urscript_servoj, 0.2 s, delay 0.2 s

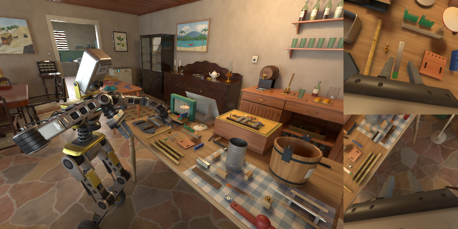R joints 109 58 -80 128 -94 87 58, 420 -178 320, 53 12 -84, 22 -98 0, 37. L joints 61 56 -64 104 -135 101 100, 486 363 116, 26 43 -86, 86 -50 0, 38. Torso joints 383. Base. Camera 818 -796 729, -25 89 -39, 96 28 2
servoj([1.9076, 1.0115, -1.3985, 2.2285, -1.6375, 1.5176, 1.0168]) # right
rq_move(169) # right
servoj([1.0602, 0.9761, -1.1159, 1.8227, -2.3574, 1.7659, 1.7386]) # left
rq_move(167) # left
set_torso([0.383])
set_base([0.000, 0.000, 0.0000])

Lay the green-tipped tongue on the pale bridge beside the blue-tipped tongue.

servoj([0.9849, 0.9698, -1.1480, 1.7195, -2.4183, 1.6209, 1.7133]) # left
